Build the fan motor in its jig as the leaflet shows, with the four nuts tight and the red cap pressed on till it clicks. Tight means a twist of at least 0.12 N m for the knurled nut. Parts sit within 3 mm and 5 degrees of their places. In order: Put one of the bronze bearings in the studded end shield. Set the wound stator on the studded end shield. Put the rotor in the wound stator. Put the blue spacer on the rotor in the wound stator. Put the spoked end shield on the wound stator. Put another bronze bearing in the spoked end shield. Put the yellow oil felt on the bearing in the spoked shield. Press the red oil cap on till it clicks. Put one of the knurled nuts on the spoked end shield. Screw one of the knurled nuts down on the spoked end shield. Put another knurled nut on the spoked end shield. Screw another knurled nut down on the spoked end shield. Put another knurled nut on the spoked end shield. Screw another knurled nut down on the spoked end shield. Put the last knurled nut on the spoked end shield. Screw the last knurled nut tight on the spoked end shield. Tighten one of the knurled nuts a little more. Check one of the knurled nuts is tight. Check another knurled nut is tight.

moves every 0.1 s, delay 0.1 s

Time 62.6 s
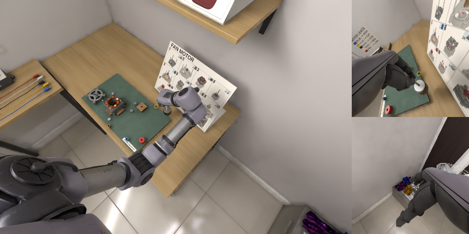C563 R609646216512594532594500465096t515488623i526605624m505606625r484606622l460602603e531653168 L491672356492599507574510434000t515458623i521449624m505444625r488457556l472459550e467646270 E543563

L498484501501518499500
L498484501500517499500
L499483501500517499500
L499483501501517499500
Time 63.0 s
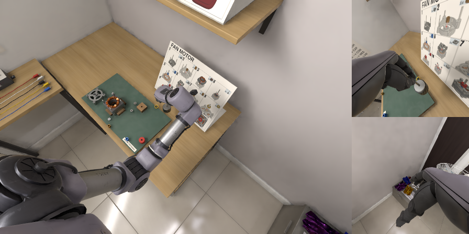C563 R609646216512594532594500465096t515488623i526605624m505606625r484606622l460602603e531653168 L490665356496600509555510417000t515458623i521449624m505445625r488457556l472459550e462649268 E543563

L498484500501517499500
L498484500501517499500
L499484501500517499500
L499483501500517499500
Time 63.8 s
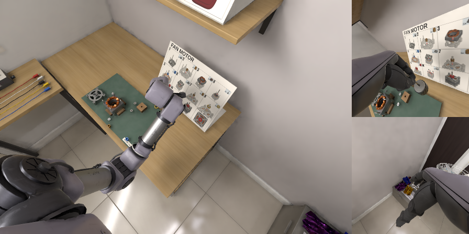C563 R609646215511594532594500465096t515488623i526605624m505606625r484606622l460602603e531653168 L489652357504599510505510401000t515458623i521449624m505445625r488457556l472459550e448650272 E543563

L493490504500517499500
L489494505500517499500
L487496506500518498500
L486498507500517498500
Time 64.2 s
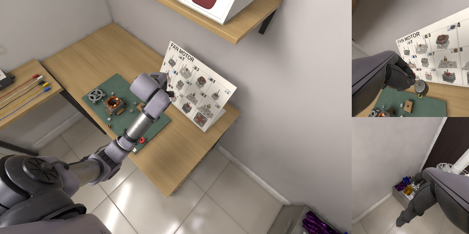C563 R609646216511594532594500465096t515488623i526605624m505606625r484606622l460602603e531653168 L486649358508599509479511403000t515458623i521449624m505445625r488457556l472459550e428647280 E543563

L487498507500516499500t502488496m500511494
L492498504499510499500
hold
L500500500500500499500
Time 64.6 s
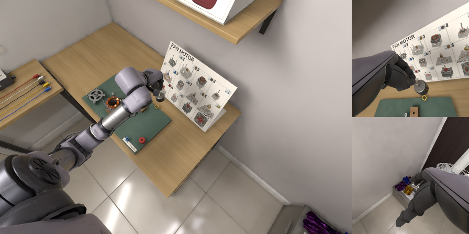C563 R609646216511594532594500465096t515488623i526605624m505606625r484606622l460602603e532653168 L481649360510599507461510408000t515458624i521449624m505445625r488457556l472459550e411639287 E543563

hold
hold
hold
hold
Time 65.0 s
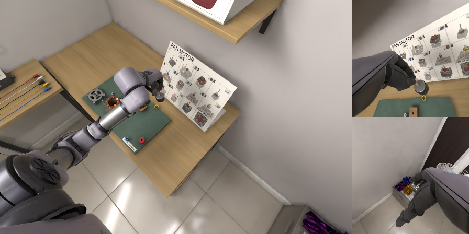C563 R609646216512594532594500465096t515488623i526605624m505606625r484606622l460602603e531653168 L481649360511599507462511408000t515458624i521449624m505445625r488457556l472459550e410639287 E543563

B498503500
B493509500
B485519500
B478529500
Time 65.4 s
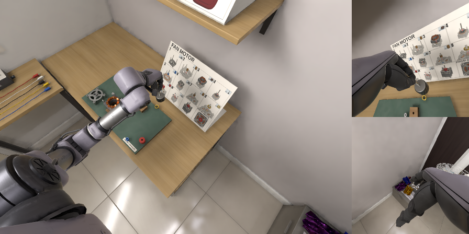C563 R609646216512594532594500465096t515488623i526605624m505606625r484606622l460602603e529653168 L482649360511599507462511408000t515458624i521449624m505445625r488457556l472459550e408639287 E543563

B471537500
B466543501
B463548501
B462549500
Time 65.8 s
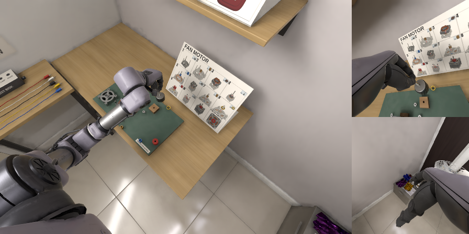C563 R609646216512594532594500465096t515488623i526605624m505606625r484606622l460602603e531653168 L482649360511599507462511408000t515459624i521449624m505445625r488457556l472459550e410639286 E543563

B462550500
B463548500
B466545500
B471538500
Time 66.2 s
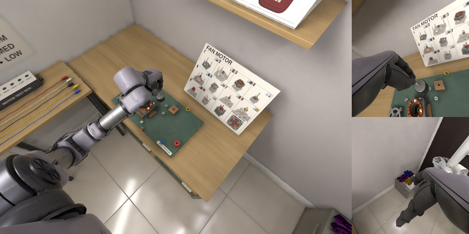C563 R609646216512594532594500465096t515488623i526605624m505606625r484606622l460602603e528653169 L481649360511599507462511408000t515459624i521449624m505445625r488457556l472459550e407639287 E543563

B477530501
B483522501
B491511500
hold
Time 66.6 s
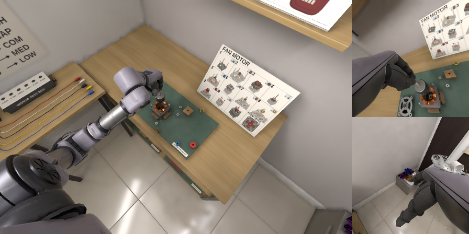C563 R609646216511594532594500465096t515488623i526605624m505606625r484606622l460602603e531653168 L481649360511599507462511408000t515459624i521449624m505445625r488457556l472459550e410639287 E543563

L504499500
hold
hold
hold
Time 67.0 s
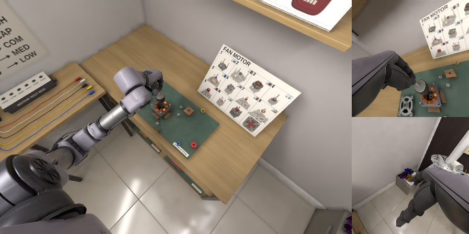C563 R609646216512594532594500465096t515488623i526605624m505606625r484606622l460602603e531653168 L482649360511599507462511408000t515459624i521449624m505445625r488457556l472459550e410639287 E543563

hold
hold
L500506501
L500512502
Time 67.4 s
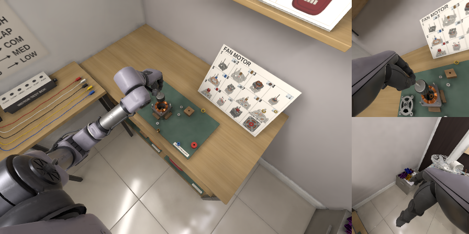C563 R609646216512594532594500465096t515488623i526605624m505606625r484606622l460602603e531653168 L481649360511599507462511408000t515459624i521449624m505445625r488457556l472459550e410640286 E543563

L500509502
Lt501488496m500511493
hold
hold
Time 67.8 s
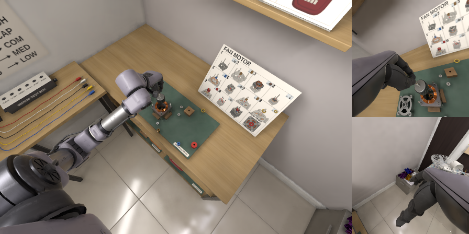C563 R609646216512594532594500465096t515488623i526605624m505606625r484606622l460602603e531653168 L481652361511599507462511408000t515459624i521449624m505445625r488457556l472459550e411640285 E543563

hold
hold
L501499500
hold
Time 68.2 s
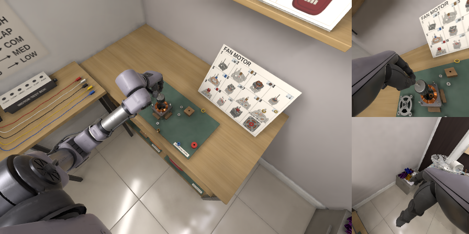C563 R609646216512594532594500465096t515488623i526605624m505606625r484606622l460602603e531653168 L481652361511599507462511408000t515459624i521449624m505445625r488457556l472459550e411640285 E543563

hold
hold
L500504501
L500509501500501501500
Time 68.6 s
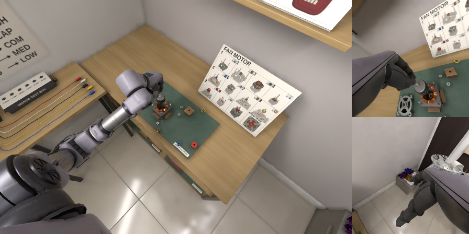C563 R609646216512594532594500465096t515488623i526605624m505606625r484606622l460602603e531653168 L482653361511599507462511408000t515459624i521449624m505445625r488457556l472459550e411641285 E543563

L500512500
L500512500499500501500
L500511501
L500510501
